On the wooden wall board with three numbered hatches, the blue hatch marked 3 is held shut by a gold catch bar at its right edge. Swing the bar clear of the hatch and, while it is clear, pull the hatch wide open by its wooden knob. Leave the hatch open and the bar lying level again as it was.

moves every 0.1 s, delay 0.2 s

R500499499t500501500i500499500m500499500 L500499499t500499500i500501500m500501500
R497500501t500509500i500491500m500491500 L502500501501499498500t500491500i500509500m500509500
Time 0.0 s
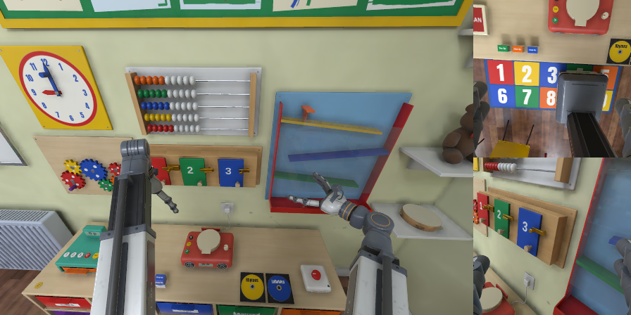C530 R564613388441508581578479559126t500425646i512574647m488574647e587610318 L424623370500600501600500497126t500575645i512426647m488426647e431572348

R493501503t500512500i500488500m500488500 L506503504503498496500t500488500i500512500m500512500
R486503507499500500500t500511500i500489500m500489500 L511507508506496492500t500489500i500511500m500511500
R480505511t500508499i500490499m500490499 L516510511508494488500t500491500i500511500m500511500
R476507513498500499500t500507500i500489500m500489500 L519512513510493485500t500493500i500511500m500511500
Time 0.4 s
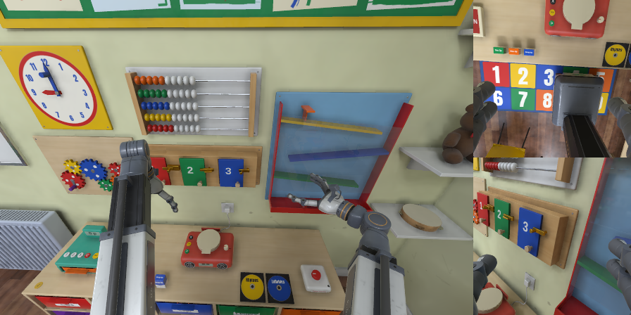C530 R561614390441508581578479559109t500436646i512562647m488562647e584611319 L427624373506600505600494499110t500564646i512437647m488437647e430574347

R475508513498500499500t500506500i500489500m500489500 L519512514510492484500t500494500i500511500m500511500
R475508513498500499500t500506500i500488500m500488500 L519512513510492484500t500494500i500511500m500511500
R476507514498501499500t500507500i500489500m500489500 L520512513510492485500t500494500i500511500m500511500
R476507514498502499500t500507500i500489500m500489500 L520514513510492485500t500493500i500511500m500511500
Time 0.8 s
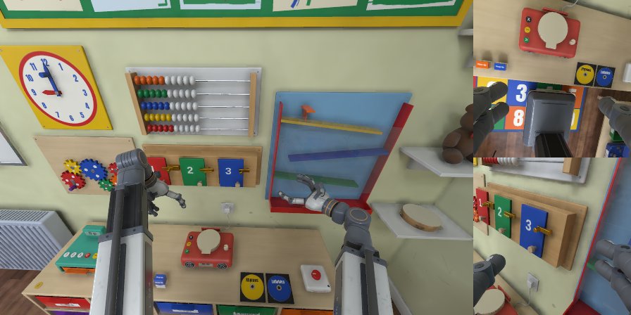C530 R551618396441511580578480560089t500444646i512550647m488550647e577612324 L435630379526595520596472508090t500556646i512449647m488449647e427581344

R476507514498503499500t500508500i500488500m500488500 L520513513510492484500t500492500i500512500m500512500
R475507514499504499500t500509500i500488500m500488500 L519513514510492484500t500491500i500510500m500510500
R475507514500505499500t500509500i500495500m500495500 L520513514510492485500t500491500i500505500m500505500
R476507513500507500500t500509500i500495500m500495500 L520514514510492485500t500491500i500504500m500504500
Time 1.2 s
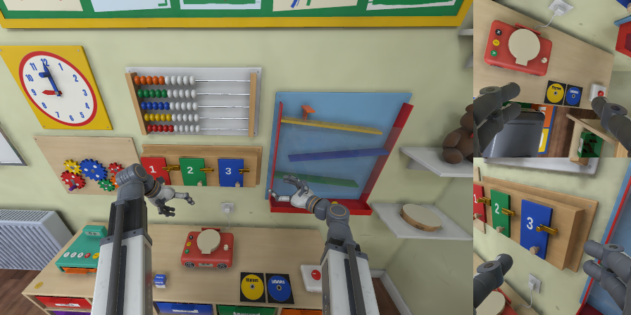C530 R541621402445514582580480557067t500453646i512537647m488537647e567614328 L444635385542583536586450513068t500548646i512462647m488462647e427592340

R476507513500508500500t500509500 L521514514509492484500t500491500i500502500m500502500
R476507513501508500500t500502499i500497499m500497499 L521513515509492484500t500498499i500504499m500504499
R476507513501508500500t500510498i500490498m500490498 L521513516509492485500t500491498i500509498m500509498
R477507512502509500500t500502500i500499500m500499500 L521513515510492485500t500497499i500502499m500502499
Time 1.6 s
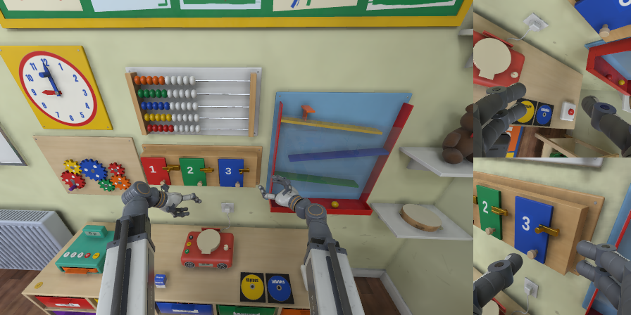C530 R531624408454514588585480548052t500462646i512532647m488532647e555616330 L453641393554566552571431514055t500538646i512466647m488466647e429605337

R478506510502510500500t500509499i500495499m500495499 L522513515510492484500t500490499i500505500m500505500
R479506509502510500500t500501501i500504501m500504501 L523513515509491484500t500501501i500495501m500495501
R480506507502510500500 L523513515508491485500
R481506506502510500500 L523513514508491485500
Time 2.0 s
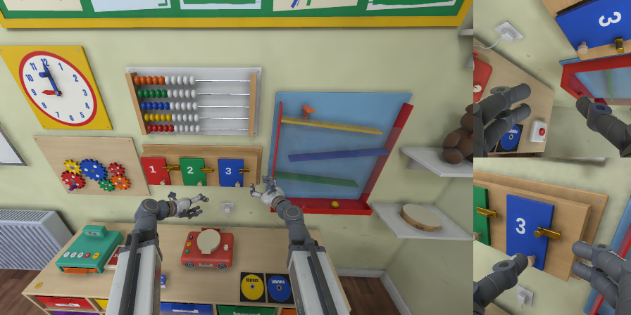C530 R522628413466511593591478536042t500469645i512528646m488528646e543620331 L462647400560545566552415511044t500531645i512471646m488471646e434619335

R482505505503510501500 L522513514509490485500
R483505504503510501500i500501500m500501500 L523514514508489485500
R484505503503510500500 L523515515507489485500
R485504502503510500500 L523514515506489485500
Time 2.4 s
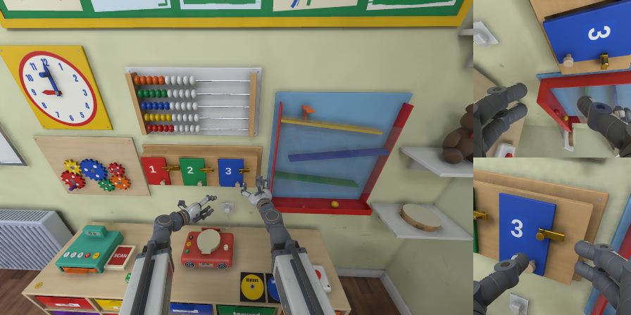C530 R514630416480507598595478521046t500467646i512531647m488531647e531624332 L472653407557524579531405507052t500535646i512466647m488466647e442633334

R485505502503510500500 L522514514506489486500
R484505501503510500500 L521512512505489488500
R484505501503510500500 L520511512504490489500
R486504501502509500500 L517508510502492490500
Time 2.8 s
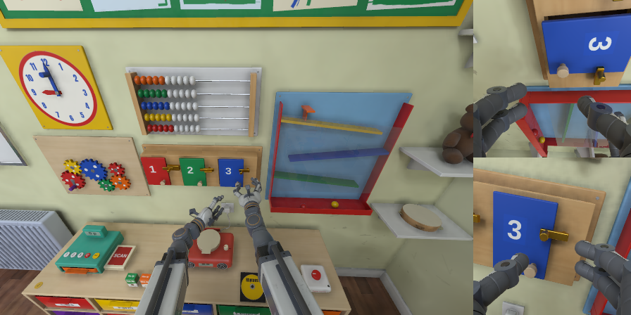C530 R508633417494503600597477506047t500467646i512531647m488531647e519627333 L481659413547507588511401502052t500535646i512466647m488466647e454646335

R489502501502506500500 L512505507501494493500
R493500499501504500500 L507501504501496496500
L503499501
R500499499
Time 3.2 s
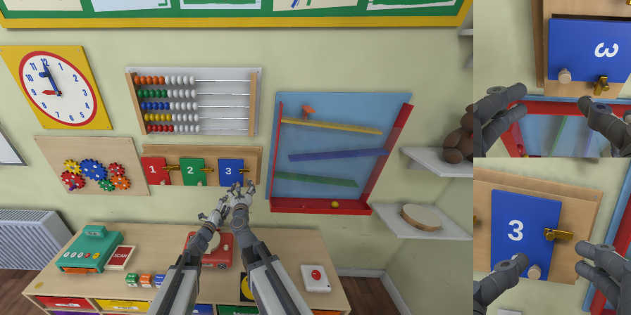C530 R504634418504500600597477496047t500467646i512531647m488531647e510630334 L486662417539500592500400500052t500535646i512466647m488466647e462652337

hold
hold
hold
R500498499 L500498499
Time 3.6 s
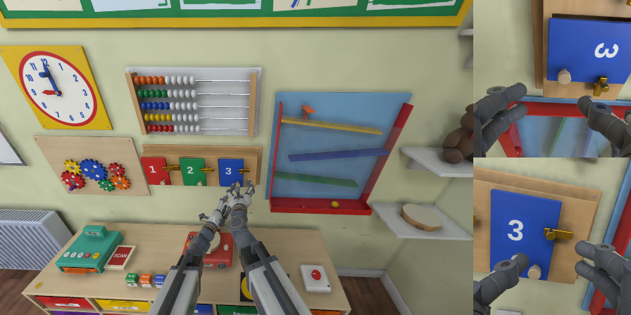C530 R504634418505500600597477495047t500467646i512531647m488531647e510630334 L486662417539500592500400500052t500535646i512466647m488466647e462652337

R500497499 L500497498
hold
hold
hold
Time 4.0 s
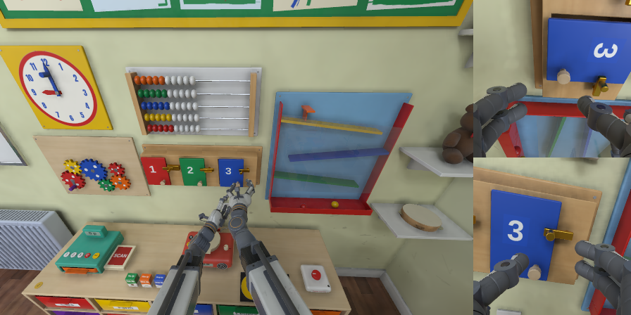C530 R504634418505501600597477496047t500467646i512531647m488531647e510630334 L486661417539500592500400500052t500535646i512466647m488466647e462652337

R501499504t500505500i500495500m500495500 Lt500495500i500505500m500505500
R501500510t500512500i500488500m500488500
R501501519501499501500t500509500i500491500m500491500 Lt500495500i500505500m500505500
R500501525t500507498i500494499m500494499 L500499500i500502500m500502500
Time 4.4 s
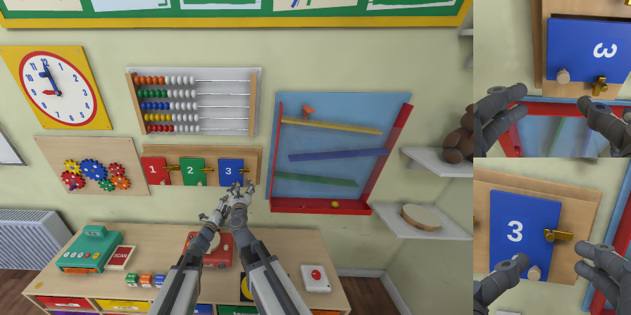C530 R504634420505500600597477495039t500471646i512528647m488528647e510630336 L486661417539500592500400500046t500532646i512469647m488469647e462652337

R500501528t500503500i500497500m500497500 Lt500492498i500506499m500506499
R501501527t500507498i500495499m500495499 Lt500497500i500502500m500502500
R501500526t500514496i500489497m500489497 Lt500501500i500501500m500501500
R501499525t500502500i500498500m500498500 Lt500503501
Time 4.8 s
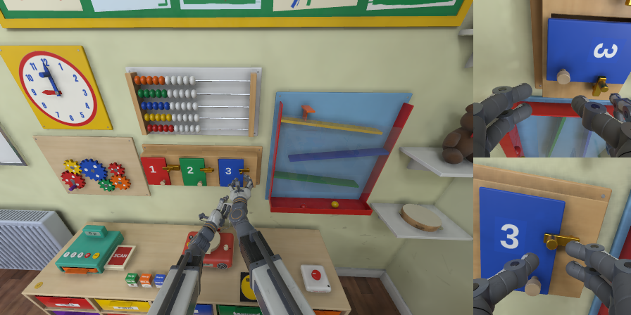C530 R504635431504500600597478496024t500479645i512521646m488521646e510631347 L486661417539500592500400500036t500526645i512473646m488473646e462652337

R501499521t500506499i500494499m500494499 Li500499500m500499500
R501499514t500498503i500500502m500500502
R501498508t500496502i500498501m500498501
R501498504i500498501m500498501
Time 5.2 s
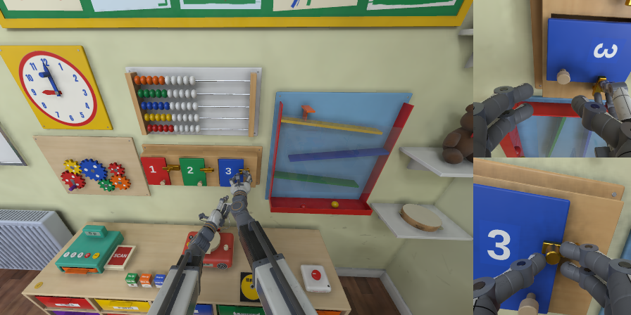C530 R504635440504500600597478496011t500486644i512514645m488514645e509632356 L486661417539500592500400500039t500529646i512473646m488473646e462652337

R500498502i500496500m500496500 L501498499
Ri500495500m500495500
Ri500495500m500495500
Ri500495500m500496500
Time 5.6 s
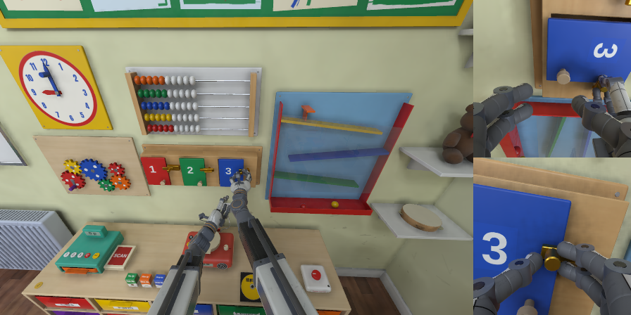C530 R504635442504500600597478496013t500481646i512512646m488512646e509632357 L486661417539500592500400500040t500529646i512472646m488472646e462652337

Ri500501500m500495500
Rm500495500
Rt500504499i500496499m500498499
R500499499t500511496i500490496m500493496
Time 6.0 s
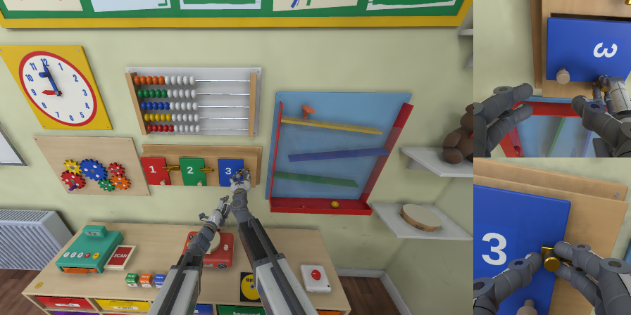C530 R504635442504500600597478496011t500481646i512511647m488508647e509632357 L486661417539500592500400500040t500529646i512472646m488472646e462652337

Rt500520492i500483493m500487493
Rt500523488i500480490m500483491
R500498498501500503500t500518491i500483492m500488494 L502497503
R500496498501500506500t500519490i500480490m500490495 L505495507
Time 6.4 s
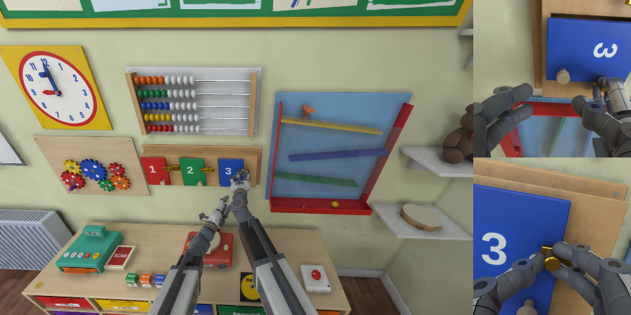C530 R504635442504500600597478496001t500487644i512509646m488502644e509632357 L486661417539500592500400500040t500529646i512472646m488472646e462652337

R501494498501500511500t500521489i500477489m500493497 L508493513
R501492498501500515500 L511491518
R501490498501500518500i500478489 L512490520
R502489498501499520500m500494497 L512491520
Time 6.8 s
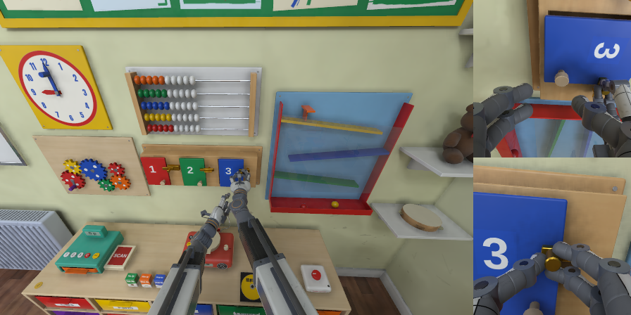C532 R505640439504499600600492496000t500487644i512509646m488499643e510637354 L490664419539500592500400500040t500529646i512472646m488472646e465656339

R502493498501499520500i500480490m500490494 L511492521500499500500
R503493498501500519500 L511493521
R503493498500500519500 L511494520
R504493497500500520500 L510494519
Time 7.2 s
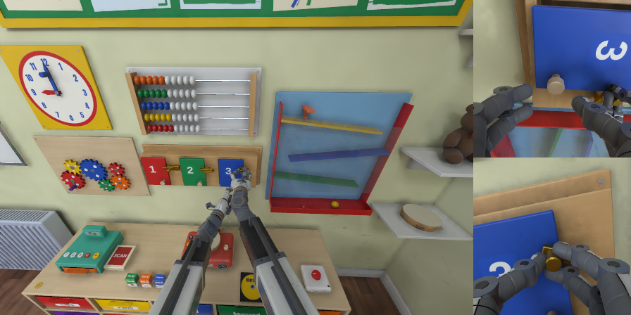C530 R505631442504499600598521497000t500488644i512509646m488499643e510629357 L494656432538500593500400500040t500529646i512472646m488472646e468649351

R504493497501500520500 L509495519
R504494498501500520500 L509496519t500496500i500503500m500503500
R505494497501499519500 L508497515t500494500i500505500m500505500
R505494497501499519500 L505498510
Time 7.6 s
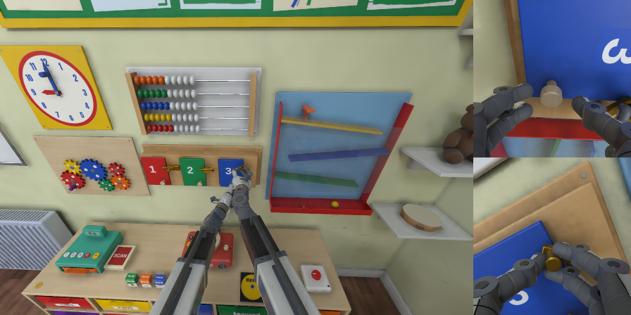C530 R506629442504499600588548497000t500488644i512509646m488499643e511627357 L498655440538500593500400500039t500528646i512473646m488473646e472648359

R506495497501500520500 L502498504t500494500i500505500m500505500
R506495497501500520500 L501498501t500494500i500504500m500504500
R506495497501500519500 Lt500494500i500504500m500504500
R506496497501499519500 Lt500494500i500504500m500504500
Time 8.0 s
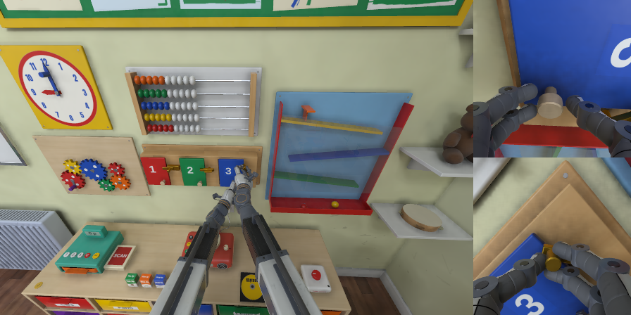C530 R508628442504499600571571498000t500488644i512509647m488498643e513626356 L499655443538500593500400500026t500521646i512478646m488478646e473648362

R506496497501499520500 Lt500494500i500504500m500504500
R507496497501500520500 Lt500500499i500504500m500504500
R507497497500500519500 Lt500495498i500502499m500502499
R506497497501499517500 Lt500485494i500509497m500510497
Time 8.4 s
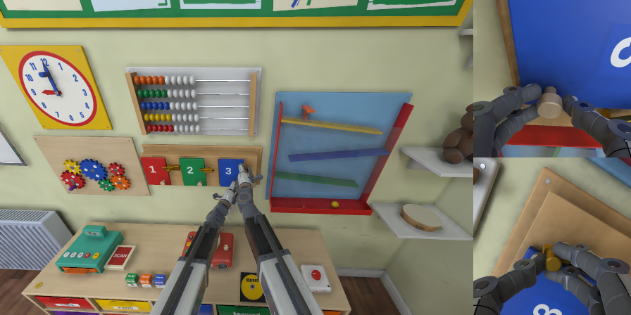C530 R510627442504499600548588499000t500488644i512509647m488498643e515625356 L499655444538500593500400500020t500518646i512481647m488481647e473648362

R505497497501499514500 Lt500476489i500516494m500516494
R504498497500500510500 Lt500474487i500518493m500518493
R502498498500500505500 L500499498t500474486i500519492m500519492
Lt500475487
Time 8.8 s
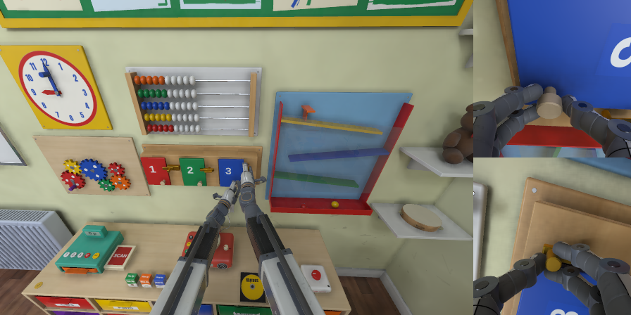C530 R512626442504500600528596499000t500488644i512509647m488498643e516624356 L499655444538500593500400500016t500516645i512483646m488483646e473648362

R501498497
hold
hold
L499499496501502500500
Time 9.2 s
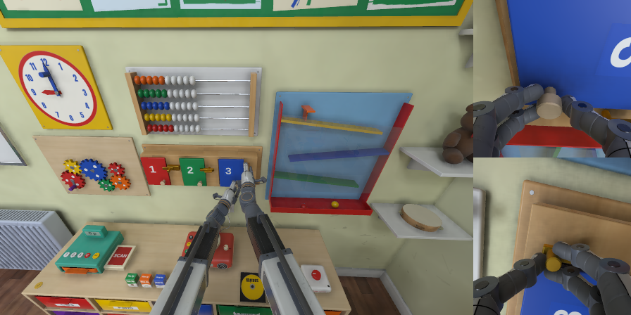C530 R512626442504500600527596499000t500488644i512509647m488498643e516624356 L499655444538500593500400500016t500516645i512483646m488483646e473648362

L497499493500506500500
L496499489500509500500
L494499485500510500500
L490499482500513500500
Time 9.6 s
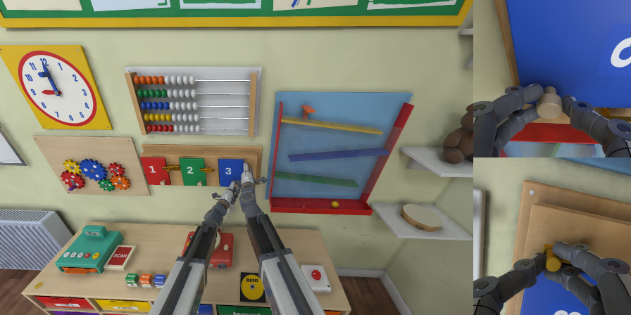C530 R512626441504500600527596499000t500488644i512509647m488498643e516624356 L498655442544500590500400500016t500515645i512483646m488483646e469648362

L487499479500516500500
L483499478500518500500
L480499479500518501500
L478499481499518501500
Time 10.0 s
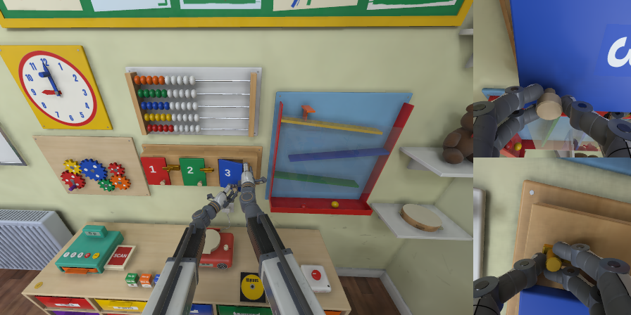C530 R512626442504500600527596499000t500488644i512509647m488498643e516624356 L494655434563499578500400499016t500515645i512483646m488483646e457648362

L477499484499518500500
L475499487500518500500
L474500489500518500500
L472500492500518500500
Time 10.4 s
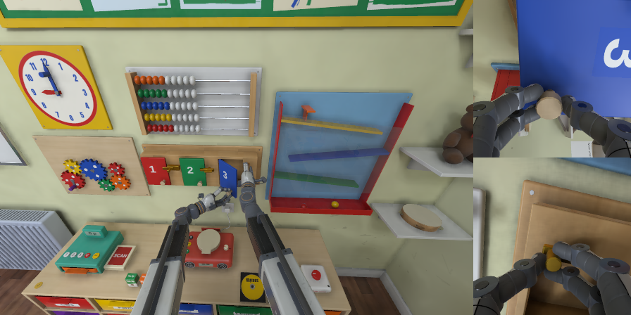C530 R512626442504500600527596499000t500488644i512509647m488498643e517624356 L485655427581500559500400500015t500516645i512483646m488483645e440648366

L472499495500518500500
L471499499500518500500m500516494
L472499502501518500500
L477499503501514500500
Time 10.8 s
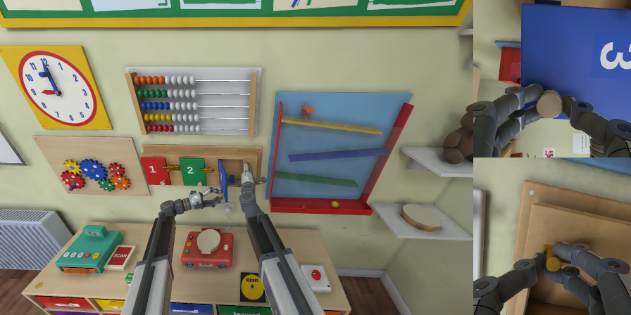C530 R512626442504500600527596499000t500488644i512509647m488498643e517624356 L474655425593500536500400500015t500516645i512483646m488484645e424649379

L483499503500510500500
L491499501500505500500
hold
hold
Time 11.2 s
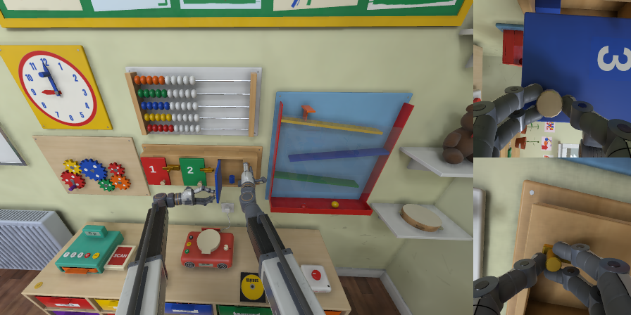C530 R512626442504500600527596499000t500488644i512509647m488498643e517624356 L467655426598500521500400501015t500516645i512483646m488485645e415649389

R500498498500500496500 Lt500480490i500516493m500512496
R498498498500500491500 Lt500492497i500506498m500505499
R496499498500500486500 Lt500501500i500499500m500499500
R495500498500499482500 L500499499
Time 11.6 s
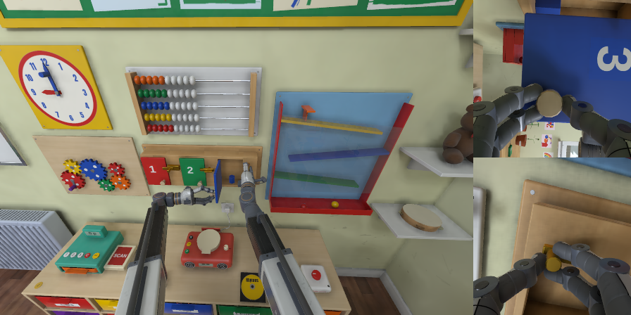C530 R512626442504500600532595499000t500488644i512509647m488498643e516624356 L467655426598500521500400501016t500516645i512482646m488484645e415649389

R494500498499499480500 Lt500501500i500498500m500498500
R494501498499500479500 Lt500499500i500500499m500499500
R494501498499500479500 Lt500504499i500496499m500495500
R494502498499500479500 Lt500512499i500490500m500486501
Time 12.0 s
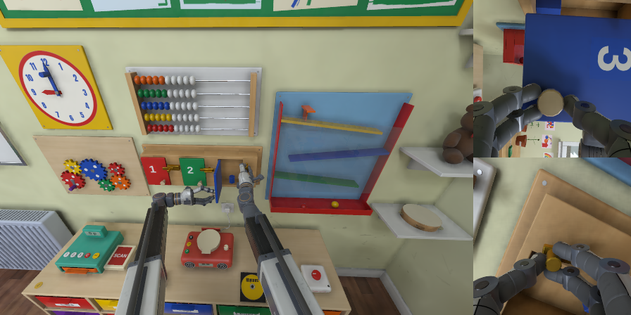C530 R510627442504499600555583498000t500488644i512509647m488498643e514625356 L466655426598500521500400500021t500519646i512480647m488483645e415649389

R495502498499500479500 Lt500514499m500486501
R495503498499499479500 L500498499t500509500i500494501m500492501
R495503498499499479500 L495498498t500502500
R495504498499500479500 L489498496i500499500
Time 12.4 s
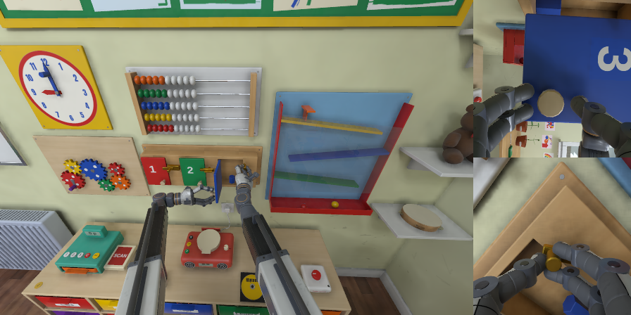C530 R508628442504499600577564497000t500488644i512509647m488498642e512626357 L466655426598500521500400500043t500531645i512472646m488470646e415649389

R496504498499500479500 L482498493
R496504498499500479500 L477498490
R497505498499500479500 L474499488
R497505498499500479500 L475499487
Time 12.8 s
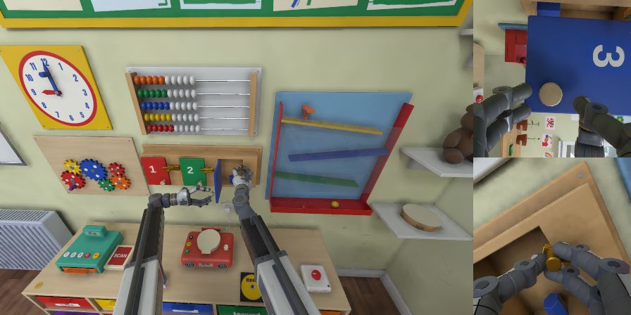C530 R506630442504499600592539497000t500488644i512509647m488498642e511627357 L459655424598500521500400500042t500530645i512471647m488470646e409649387

R497505498499500479500 L476498485
R498506498499500479500 L478498483
R498506498499499480500 L478498481
R499506498499500480500 L480499480
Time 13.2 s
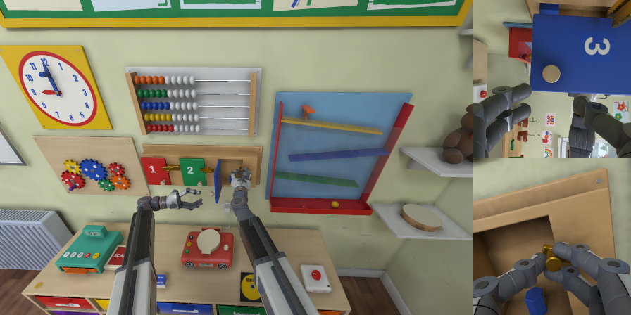C530 R505632442504499600599510496000t500488644i512509647m488498642e510630357 L449655418598500521500400500042t500530645i512471647m488470646e400649382

R500506498498500479500 L484499483
R500506498498500481500 L489499487
R500506498499500488500 L495498493
R500507498
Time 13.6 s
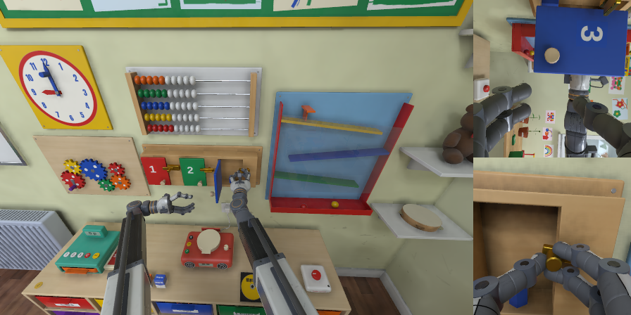C530 R504635442504499600598482496000t500488644i512509647m488498642e510631357 L442655411598500521500400500042t500530645i512471647m488470646e394649376

R501508498i500479489m500493496
R501508498i500477489
R501507498
hold
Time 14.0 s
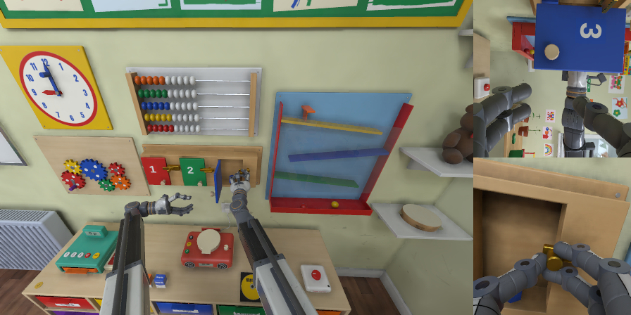C530 R504636442504498600597478496000t500488644i512509647m488497642e509633358 L442655411598500521500400500042t500530645i512471647m488470646e394649376

R501507498i500478489m500492496
hold
hold
hold
